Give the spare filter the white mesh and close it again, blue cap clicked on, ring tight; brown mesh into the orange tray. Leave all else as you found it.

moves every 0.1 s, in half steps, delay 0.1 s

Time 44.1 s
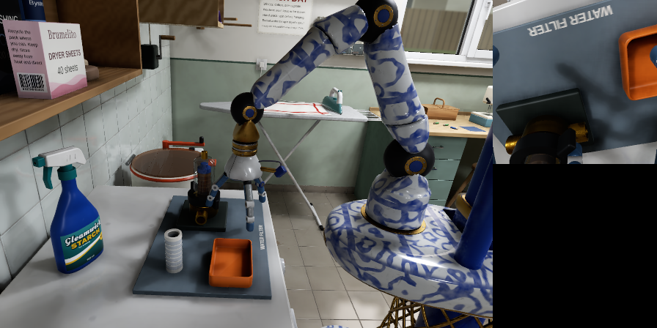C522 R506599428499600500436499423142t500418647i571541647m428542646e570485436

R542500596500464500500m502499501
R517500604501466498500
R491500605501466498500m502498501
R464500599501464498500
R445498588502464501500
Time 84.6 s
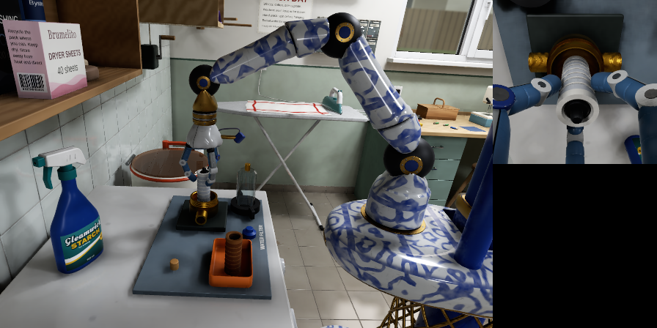C522 R478588443500600500451500413043t500472647i526514647m474515646e554496445

R500460500t500492500i506504500m492504500
R503442499m493504500
R506434497i504503500m497502500
R519444488
R533462479m501499500
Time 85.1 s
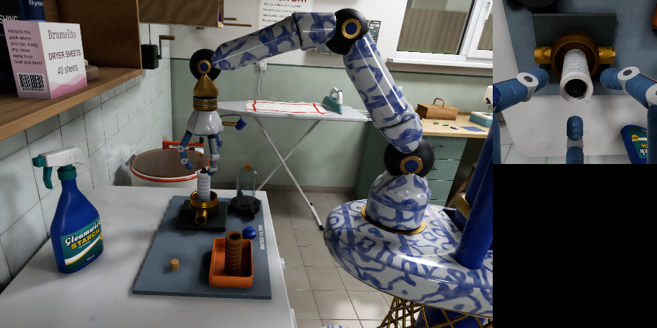C522 R479574442500600500451500413059t500463647i532518647m467519647e559492443

R554484466
R574500455
R586510446
R589516445
R579532451501500498500
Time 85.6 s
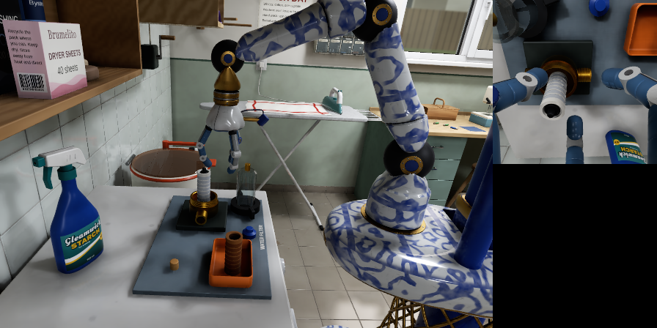C522 R498574430499600500451499413058t500463647i532518647m468518647e575483438

R565550459
R545574473
R528590484
R514596492
R505592499
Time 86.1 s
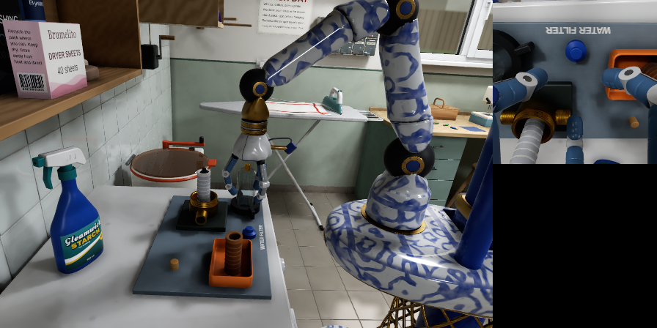C522 R508591423500600500451500413058t500463647i532518647m468518647e574484436

R503574499
R500552500
R500528500
hold
hold
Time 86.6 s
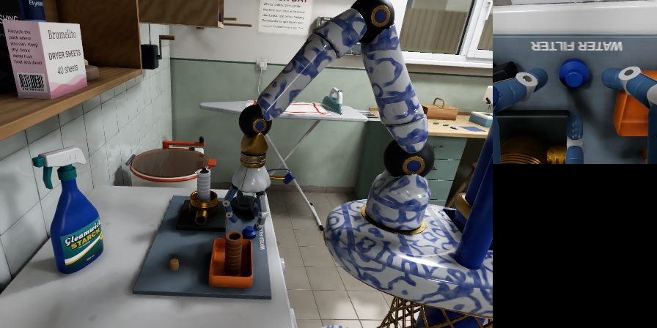C522 R508606423500600500451500413058t500463647i532518647m468518647e566487437

hold
R502512501t500502500i498499500m501499500
R502526501t500506500i495497500m504498500
R502534501
R501534498t500506500i495497500m504498500
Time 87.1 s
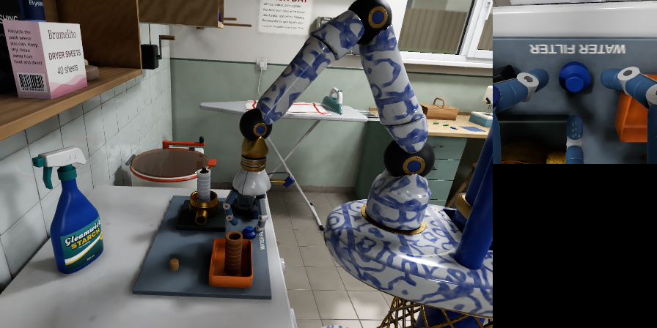C522 R509610423500600500452500413052t500466647i529517647m470517647e564488437

R503528499t500506500i495497500m504498500
R500520500t500506500i495497500m504498500
R499510502t500506500i495497500m504498500
Rt500506500i495497500m504497500
Rt500506500i495497500m504497500
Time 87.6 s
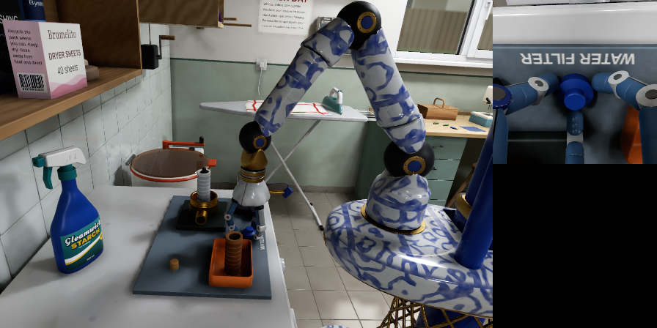C522 R509615423500600500452500412037t500475647i522513647m476514647e560490437

Rt500500499i500500499m504497500
Rt500499499m502499500
Rt500513494i484491492m514492493
Rt500523490i473484485m524487486
Ri475486487m522488487
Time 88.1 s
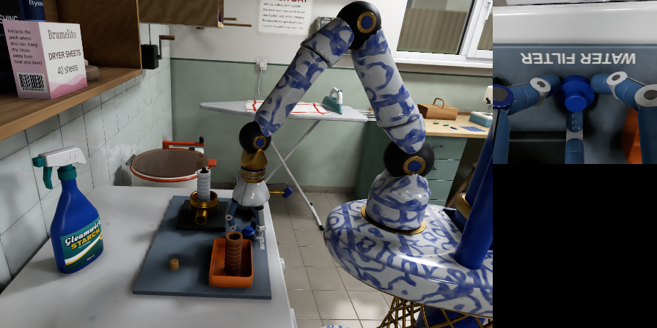C522 R509615423500600500452500413029t500479646i520512646m480512646e560490437

R500498500t500523489i473484484m525486485
R500486500t500522489m525485485
R500468500
R500442500
R502420501
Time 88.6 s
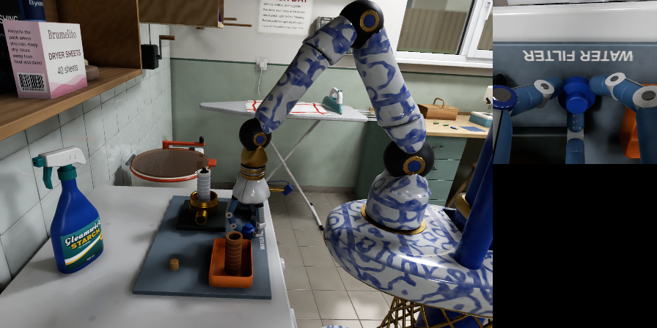C522 R509609423500600500452500413029t500480646i520512646m480512646e565488437

R500402500t500522489i471482482m526483483
R499394502t500525487i468480479m529482480
R491390504t500528484i466479475m532480476
R481396510t500529483i465478474m534480475
R462416522
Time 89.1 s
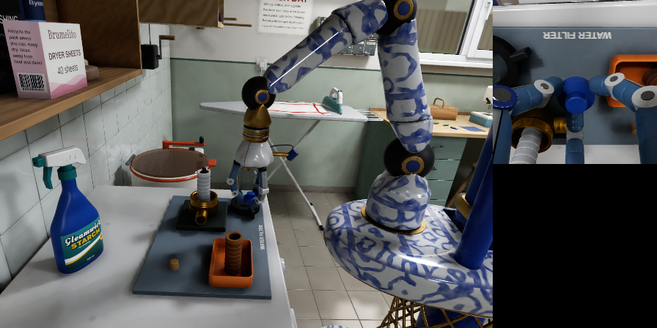C522 R508584424499600500451500413028t500480646i519512646m480512645e580482435

R442438533
R422462548
R408482556
R405498557
R413508552
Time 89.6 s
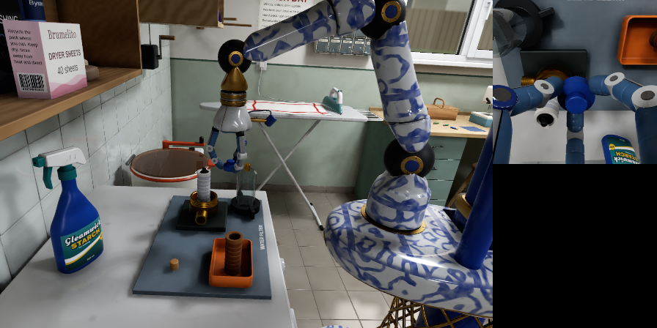C522 R488572436501600500451500413028t500480646i520512646m480512645e566487441

R433512540
R454514529
R476510514501500503500
R493504505t500527485i467480477m531481478
Rt500522489i473484484m524484485
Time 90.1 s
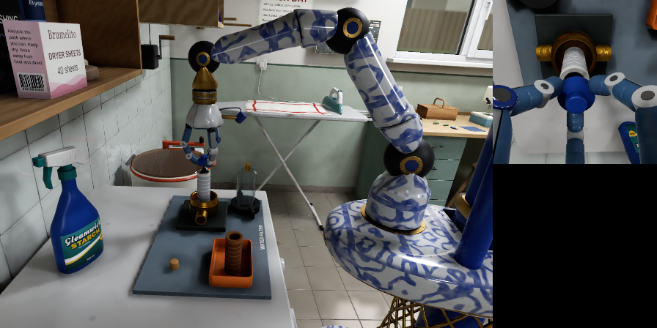C522 R477575442500600500451500413028t500480646i520512646m480512645e557493444

Rt500521489
hold
R501508503
R502516504
R502522504
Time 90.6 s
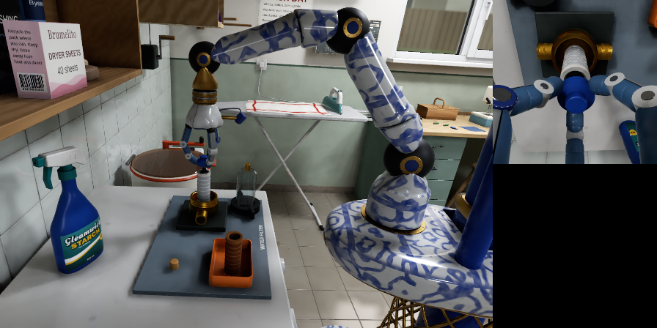C522 R478576443500600500451500413029t500479646i520512646m480511646e557493444

R502522501
R500520500
R500518500
R500516500
R500520500t500524488i470482481m528483482
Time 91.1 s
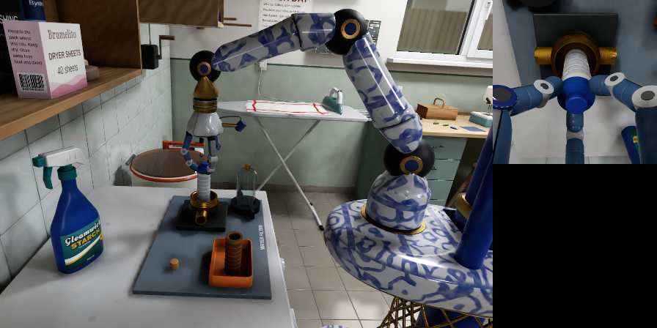C522 R478580443500600500451500413028t500479646i520512646m480512645e556494444

R500520500t500527485i467480477m531481478
Rt500530482i464479473m534480475
hold
Rt500529483
R500516500
R500504500
R500494500
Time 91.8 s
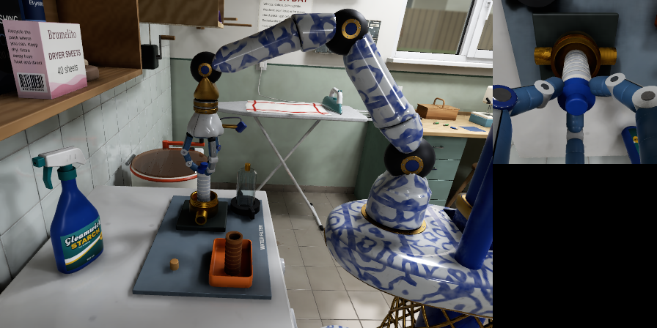C522 R478580443500600500451500413028t500480646i519512646m480512645e556494444

R500492500
Rt500527485i467480477m531482478
Rt500528484i466479475m532481477
Rt500529483i465479473m534480475
Rt500523488i472483482m527484483
R500496500t500508497i489494496m510494496
R500498500t500499500i500500501m499500500
R500500500t500499500i501501500m499501500
Rt500499499i501501499m499501499
Rt500499499i501501499m499501499
Rt500494500i504502500m495502500
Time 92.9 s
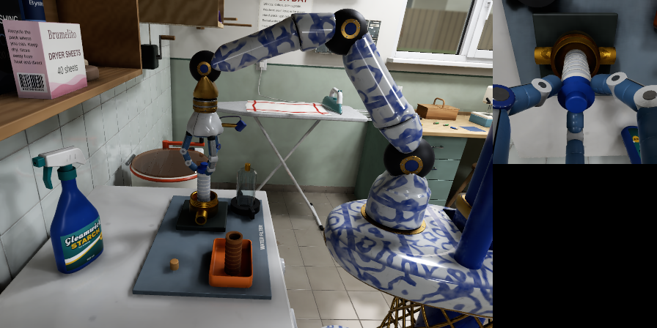C522 R478580443500600500451500413035t500476646i522514646m478513646e556494444

Rt500486500i511506500m490505501
Rt500483500i514507500m486508501
R500490500t500496500i503501500m496502500
R500470500t500497500i503502500m496503500
R503456502t500494500i506503500m493504500
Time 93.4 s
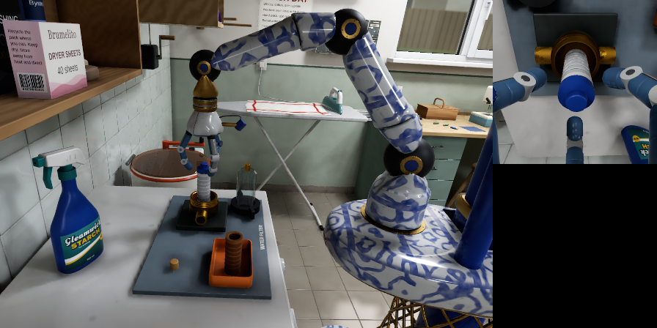C522 R478577443500600500451500413058t500464646i532518646m467519646e557493444

R510454506t500486500i512507500m488507500
R524466514m491505500
R543482522
R563498531i502501500
R578506540
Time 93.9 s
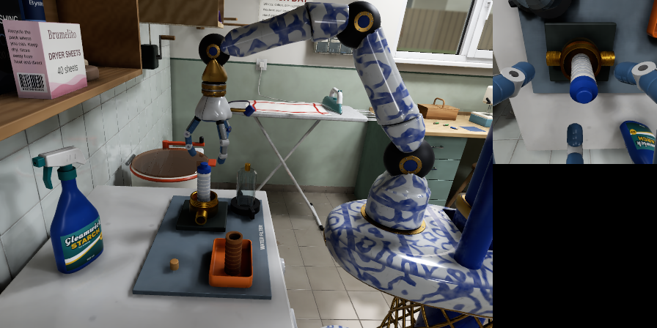C522 R486571447500600500451500413084t500450646i543525647m457525646e566488444

R585514544
R584520543
R568522534
R547518522
R527512513
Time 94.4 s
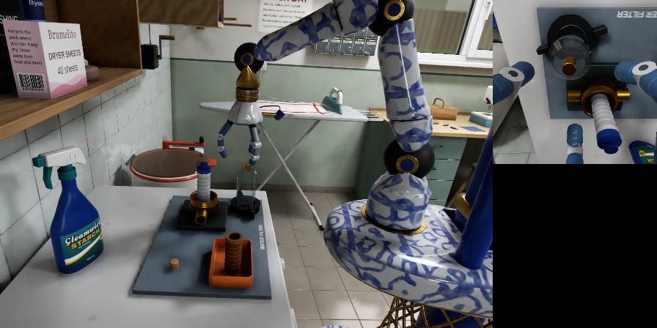C522 R505576457499600500451500413084t500450646i543525647m457525646e580482442

R512506507
hold
R500500500
hold
R500508500t500505500i496497500m504497500
R499526497
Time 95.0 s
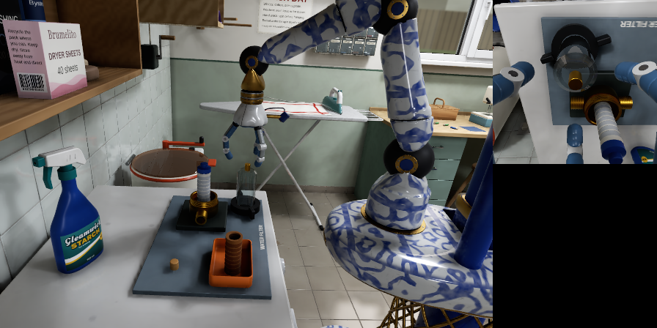C522 R506576457500600500451500413084t500450646i543525647m457525646e580482443

R499548497t500505500i496498500m504498500
R500564500t500505500i496498500m504498500
R502570501t500505500i496498500m504498500
R500568500t500505500i496498500m504498500
R500556500t500504500i496498500m504498500
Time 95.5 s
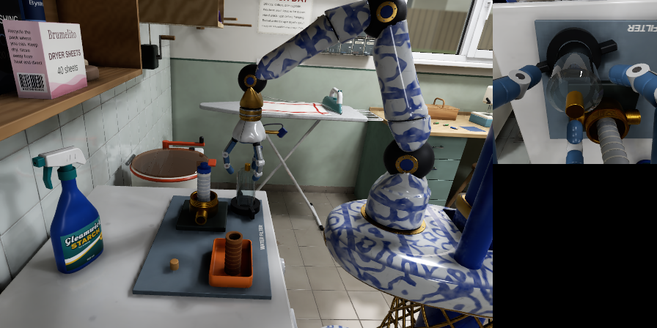C522 R506591457500600500452500413069t500458646i537521647m463521646e574485446

R500540500t500504500i496498500m504498500
R503522499t500504500i496497500m504498500
R500508500t500504500i496497500m504498500e500502509
Rt500504500i496497500m504497500
R500498500500502500500t500504500i495498500m504497500
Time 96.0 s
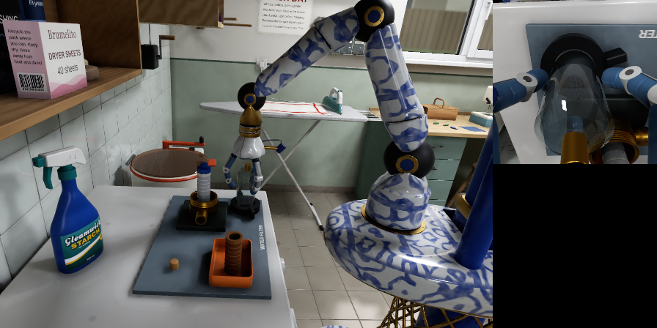C522 R506598457500600500452500413056t500464646i531518647m468518647e571486448

Rt500501500i495498500m504497500
Ri499500500m501500500
Rt500510497i488493495m513493495
Rt500520493i476486489m524487489
Rt500526489i469482483m531483483
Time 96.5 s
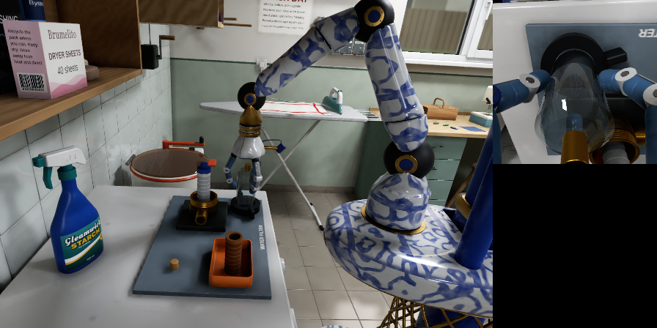C522 R506598457500600500451500413050t500467646i528516646m471516646e571486448

Rt500525490m530483484
hold
R500494500m529482485
R500480500
R500462500
R499438502
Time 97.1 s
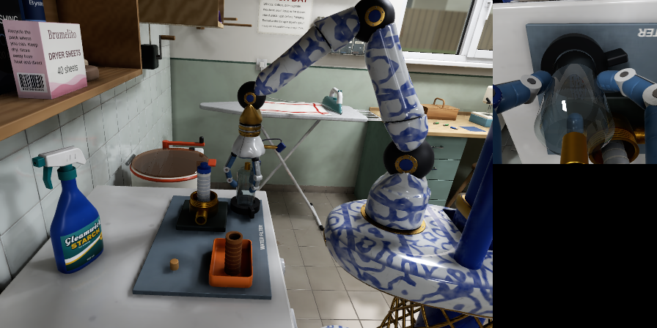C522 R506596457500600500451500413049t500467646i528516646m472516646e573485447

R500418500
R500404500500502500500
R500396500
R499392502500504500500
R498396499500504500500
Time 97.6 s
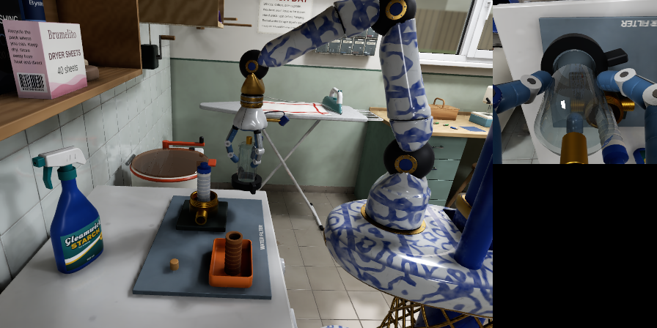C522 R506570457499600500449500414049t500467646i528516646m472516646e583481442

R491402495498506499500
R480416491
R463438484500504500500
R446462474500506500500i471482485
R427484463
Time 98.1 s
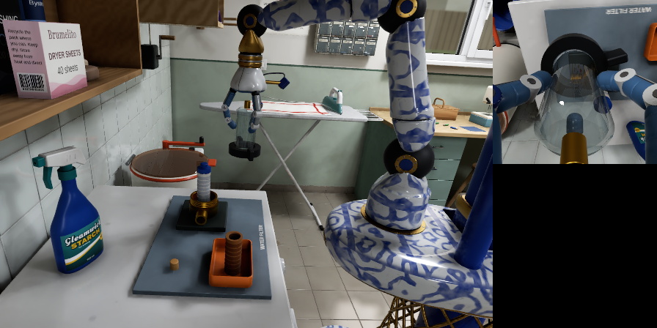C522 R499551454499600500445500416049t500467646i528516646m472516646e580482441

R414498458500504500500
R415506456500506500500
R424510459
R443510470499504502500
R463508481499504502500
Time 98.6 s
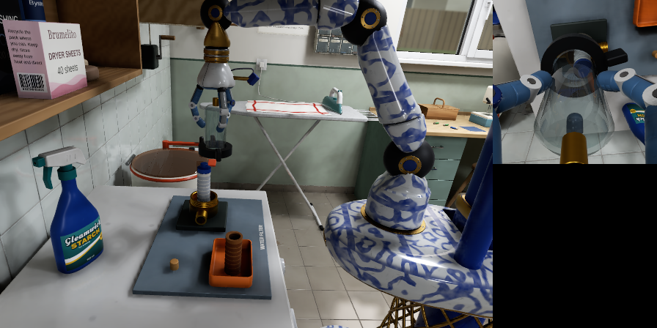C522 R479552443501600500442500419049t500467646i528516646m472516646e561491443

hold
R495500497
hold
hold
hold
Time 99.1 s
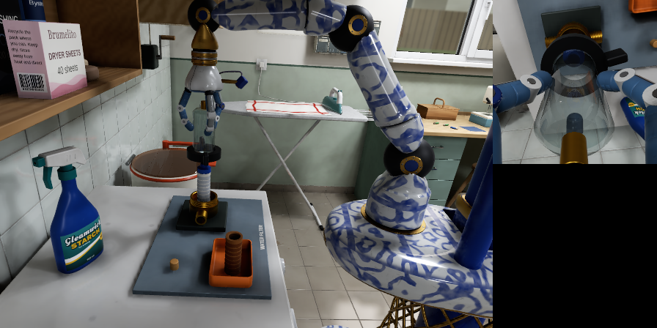C522 R477553442500600500441500419049t500467646i528516646m472516646e559492443

R502498501
R502500501
R502516501
R503538502
R503562502
R503578499
R501586498i472481485m529481485
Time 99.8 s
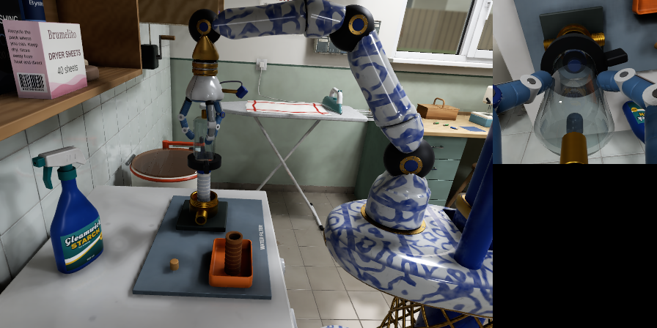C522 R478563442500600500441500419049t500467646i528516646m472516646e559492444

R500584500
R502570501
R502552501
R503534499
R500526500
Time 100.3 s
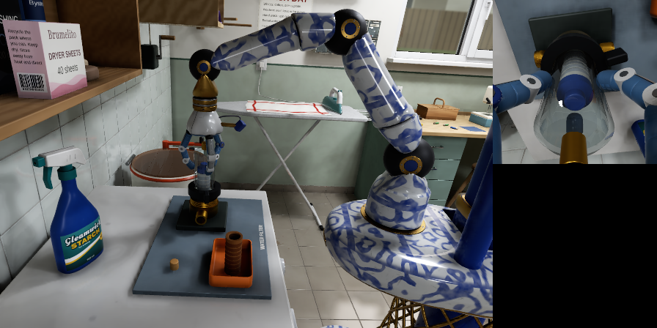C522 R478582442500600500441500419049t500467646i528515646m472516646e556494445

R500520500
R500518500
R500512500
hold
R502504501500502500500
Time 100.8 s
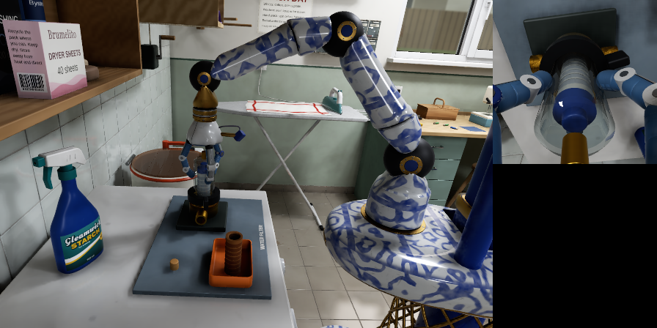C522 R478586442500600500441500419049t500467646i528515646m472516646e555495445

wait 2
R500500500t500520493i477485489m523484489
Rt500508498i491494497m509494497
Rt500499500i500500501m500500501
Rt500499500i501500500m499501500
Rt500499500i501500500m499501500
Rt500498500i501501500m499501500
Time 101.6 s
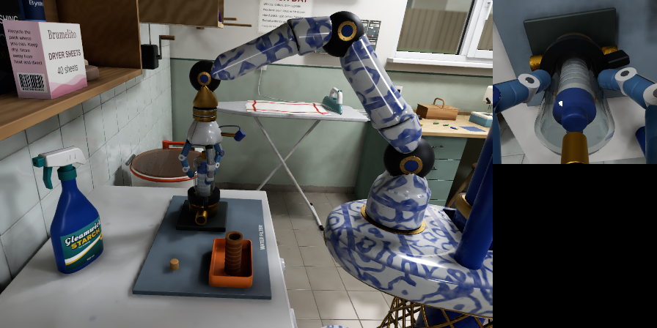C522 R478586442500600500441500420054t500465646i530517647m470518646e555495445

Rt500495500i505503500m496502500
Rt500488500i511507500m490506500
R500486500500494500500t500485500i514509500m486508500
R500464500500486500500t500483500i515509500m484509500
R500438500500480500500t500482500i516509500m484509500
R500416500500480500500t500482500i516509500m484509500
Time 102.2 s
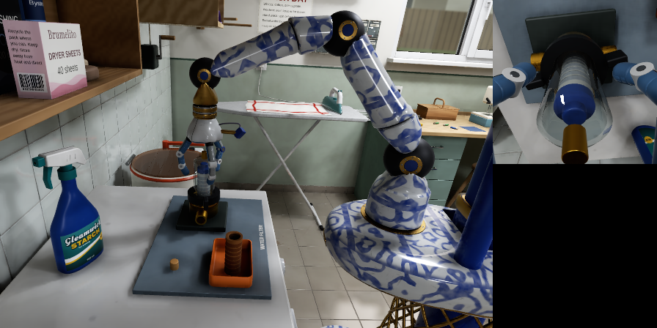C522 R478579442500600500447500415097t500443646i548528647m452528647e557494445

R503416506500478500500t500483501i516509500m484509500
R507428516500478500500t500482500i516509499m484509499
R512454535500480500500t500488500i512507499m488507499
R520478553500480500500t500493500m493504500
R528500569500480500500i503502500m497502500
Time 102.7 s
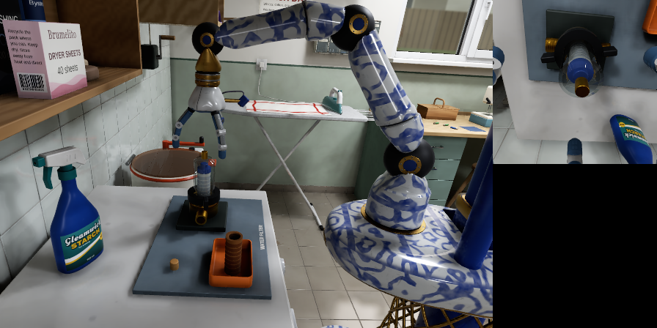C522 R480564447499600500462500407142t500420647i569540646m431540646e562491447

R530518577500478500500t500499500
R528540569501478498500
R521560551501480498500
R512578528500480500500
R505590512502480501500
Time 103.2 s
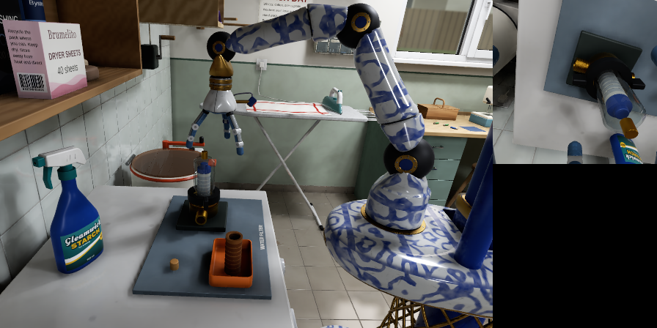C522 R486575464500600499483499401142t500418647i571541646m429541646e564491453

R502582504502480501500
R500562500500480500500
R500538500500484500500
hold
hold
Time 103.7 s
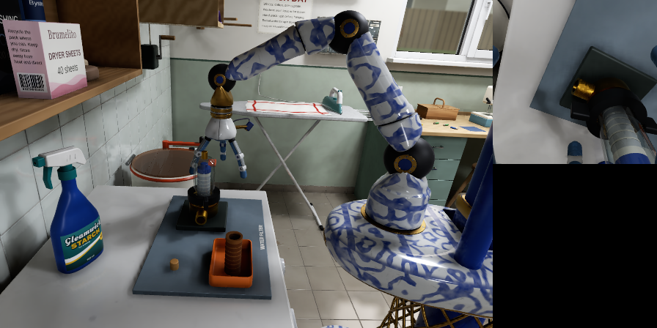C522 R486590464500600500498500400142t500418647i571541647m429541646e561494456

hold
R500504500
R500522500
R501540498
R500542500
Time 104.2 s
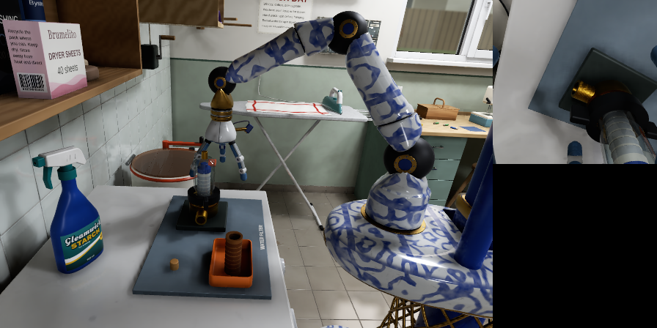C522 R486594464500600500497500400142t500418647i571541647m429541646e559495456

R504532500499502502500
R523518504499510502500
R548506504500518500500
R570500494500528500500
R584498479501532498500
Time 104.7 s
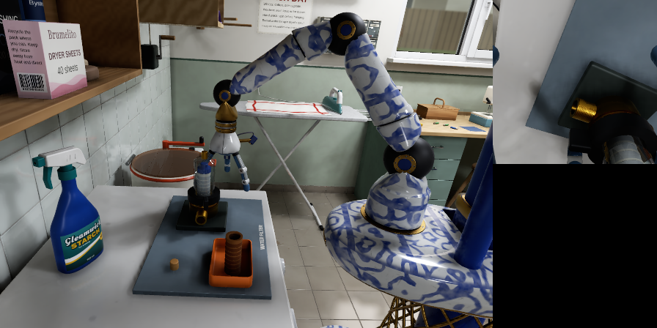C522 R495599464499600499485499401142t500418647i571541647m428541646e564492455

R584498458501534498500
R575498437501536498500
R558500418501536498500m502499501
R540500405499534497500
R516500399498534499500
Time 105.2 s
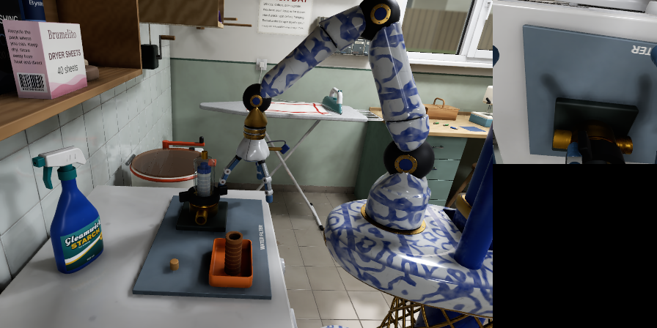C522 R511598450499600501457500410142t500418647i571541647m428541646e576484443

R491500398498534499500m503500501
R467500405498534499500
R446500414498534499500m502501501
R429500432498534499500m501502501
R427498454498530499500
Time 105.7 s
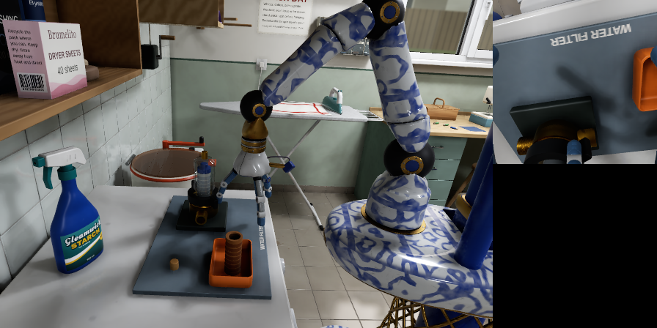C522 R504598425500600501431500427142t500418647i571541647m431539647e567487437

R481492494499506502500m499502500
R541486528499480502500m499502499
R570480559499468502500m499500499
R561480574500466500500
R541482586500464500500
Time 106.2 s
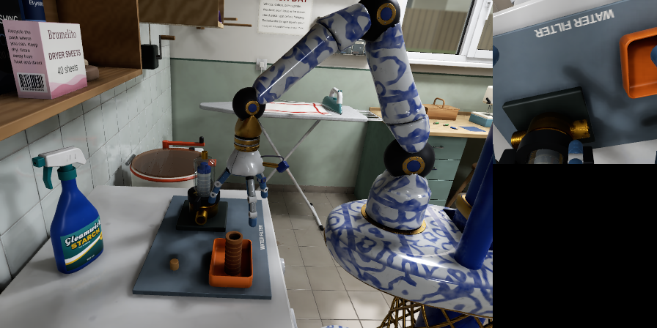C522 R508595431499600500438500421142t500418647i571541647m430541647e574484438

R525484593500464500500m499500499
R504484597500466500500
R485486595501466498500
R461490588501466498500
R444496578500468500500
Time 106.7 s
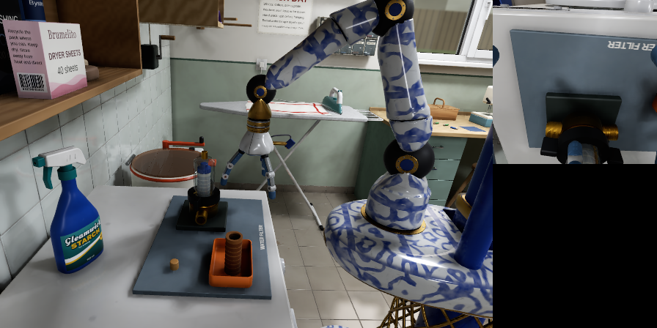C522 R508591455500600499466499406142t500418647i571541647m429541646e576484446

R433504561502468501500
R432514542502472501500e447534544
R451532518502482501500
R479546504
R517534491501506503500
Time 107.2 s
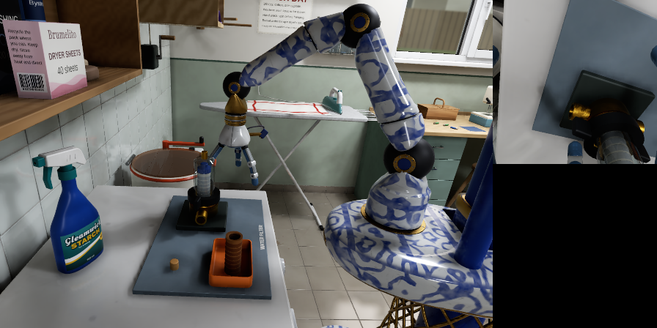C522 R495596465501600499485500401142t500418647i571541647m429541646e564492455

R548512481501518503500
R568500461502528501500
R573500440501534498500m501500501
R562500420501536498500
R545500406498536499500m502499501
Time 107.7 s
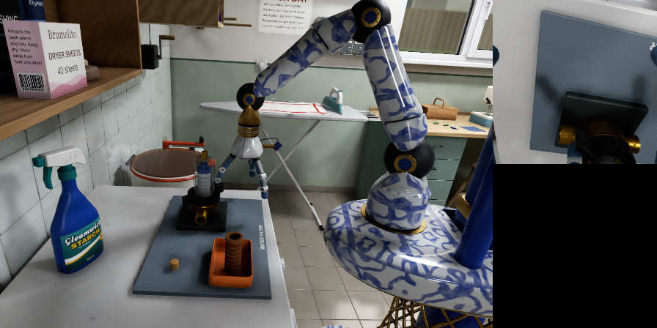C522 R508599455499600500465500406142t500418647i571541647m427542646e574485446

R520500396498534499500m503499501
R495500396499534497500m503499501
R467500401499536497500
R448500410498536499500m502501501
R428500429497534501500
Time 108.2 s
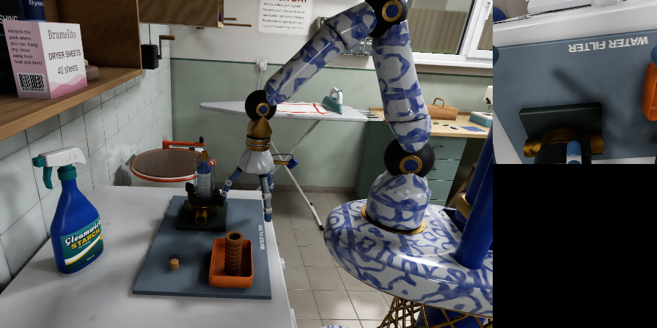C522 R508599429500600501436501423142t500418647i571541647m430539647e570485438

R428498452499530502500m501502500
R479492493499508502500m500503499
R541486528499482502500m499503499
R570478559499468502500m498501499
R560478573500464500500
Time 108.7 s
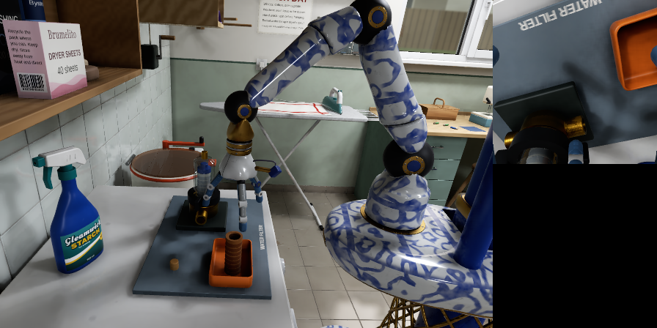C522 R506596427499600500434499425142t500418647i571541647m430542647e571485438

R541482586501464498500m499499500
R525484593501466498500m499499500
R503484599500466500500
R484486597500466500500
R461492588500466500500
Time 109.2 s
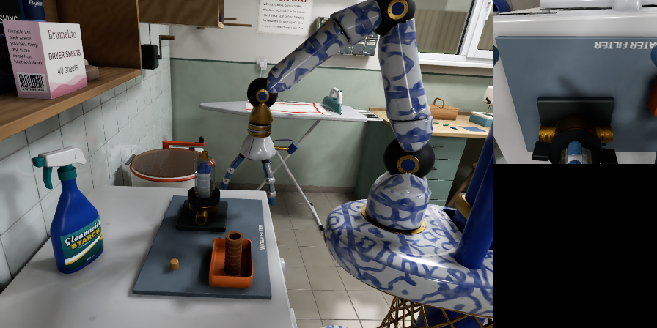C522 R510592451499600499460499408142t500418647i571541647m429541647e578483444

R445496579501466498500
R433504561502468501500
R432514539502472501500
R452532519502482501500
R479546504
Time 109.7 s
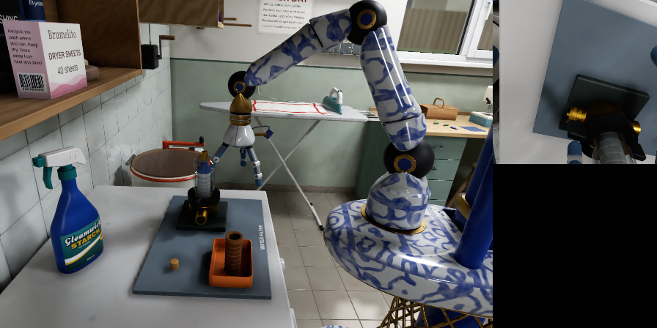C522 R496594465500600499484500401142t500418647i571541647m429541647e565491453

R517534494501506503500
R548512481501518503500
R568500461502528501500
R573500440501534498500
R563500418499536497500m502500501
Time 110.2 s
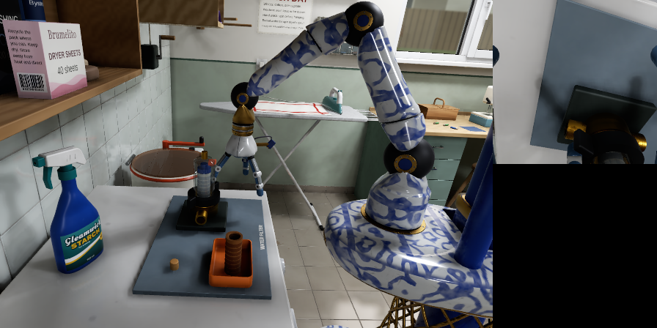C522 R506599458499600500468500405142t500418647i571541647m427541646e571486448

R545500406499536497500
R520500396500536500500m503500501
R496500394498534499500
R469500402498534499500m503500500
R445500411498536499500
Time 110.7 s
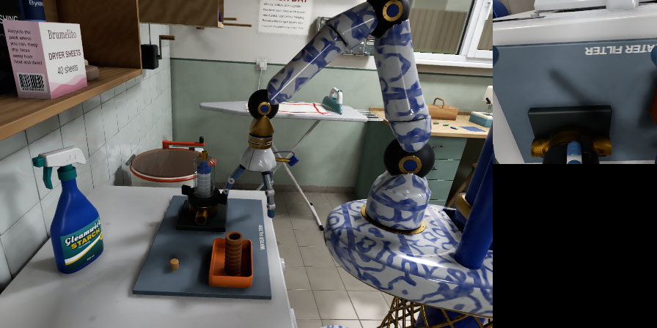C522 R511599434499600500442500418142t500418647i571541647m429540647e573484438

R428498429498536499500
R423498449498532499500m500502500
R446500474499520502500m499503499
Rm498503499
Rm498502499
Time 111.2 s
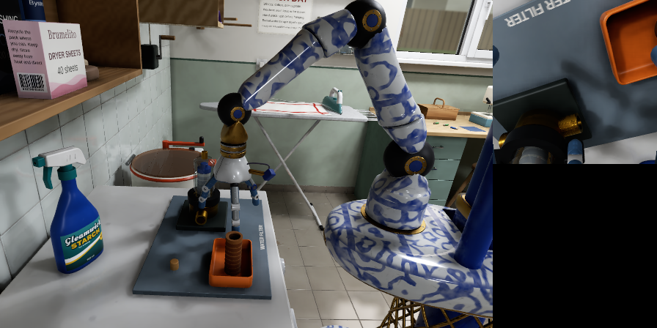C522 R496599420500600501423501436142t500418647i571541647m432540647e561490435

Rm497501499
R504498505500498500500
R533492519500486500500m497501499
R562486537500474500500m498500500
R571480557500466500500m500499500
